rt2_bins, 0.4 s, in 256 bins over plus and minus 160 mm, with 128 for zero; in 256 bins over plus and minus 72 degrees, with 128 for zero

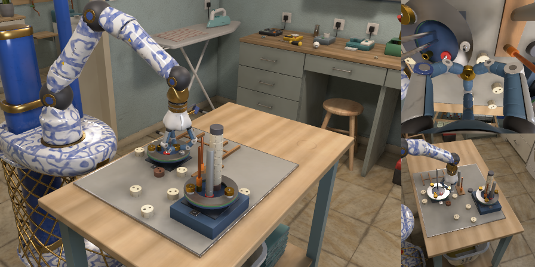R 494 137 919, -7 2 -100, 84 -54 -7, 20, tips 0 -18 132, 16 9 131, -16 9 132. Base. Camera 1227 -717 1538, -53 72 -45, 80 60 1

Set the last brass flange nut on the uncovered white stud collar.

0 123 151 128 127 129 111 245 128 128 128 128 128 128 128 128 128 128 128 128
